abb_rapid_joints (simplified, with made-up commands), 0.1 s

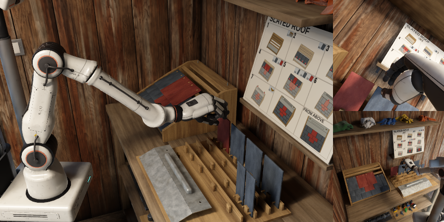R joints -12 10 121 -12 -41 30, 728 225 221, 63 32 -70, 66 26 71, 18, tips 22 47 177, 34 87 178, 9 86 178, -14 57 94, -31 55 85. Torso joints 463. Base. Camera 647 -1070 928, -9 88 -46, 100 8 -4
MoveAbsJ [-11.7,10.3,121.3,-11.6,-41.5,30.2], v10, fine, tool0;
g_MoveTo 18.4;
Set_thumb [21.6,46.8,176.6];
Set_index [33.9,86.6,178.2];
Set_middle [8.7,86.4,177.7];
Set_ring [-13.8,56.8,94.1];
Set_little [-30.6,55.1,84.8];
Set_torso [463.0];
Set_base [0.0,0.0,0.0];

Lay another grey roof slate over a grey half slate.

MoveAbsJ [-8.7,14.0,113.8,-20.2,-34.4,32.8], v400, fine, tool0;
g_MoveTo 18.3;
Set_thumb [21.4,46.8,176.2];
Set_index [33.1,86.6,178.6];
Set_middle [8.4,86.4,178.2];
Set_ring [-13.9,56.9,94.3];
Set_little [-30.3,55.1,84.7];
Set_base [-0.2,0.0,0.0];
